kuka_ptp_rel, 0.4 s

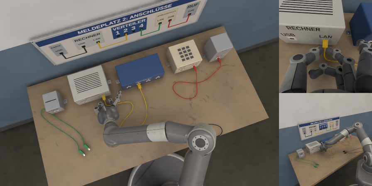R joints 68 61 76 121 -147 74 171, 687 -179 867, 66 -37 -65, -50 -87 0, 5, tips 0 -17 176, 30 98 176, 0 11 178, -30 -25 119. Torso joints 643. Base. Camera 393 -121 2025, 15 -19 -97, -75 -66 1

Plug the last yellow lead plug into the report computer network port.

PTP_REL {A1 1.89, A2 -0.15, A3 2.50, A4 3.87, A5 -0.96, A6 3.10, A7 -0.01}
GRIP(3.6)
SET_thumb({thumb_x 0.0, thumb_y 3.2, thumb_z -1.5})
SET_middle({middle_x 0.0, middle_y 3.9, middle_z -0.6})
SET_torso({t1 1.9})
SET_base({forward 0.4, left 0.0, turn_left -0.02})
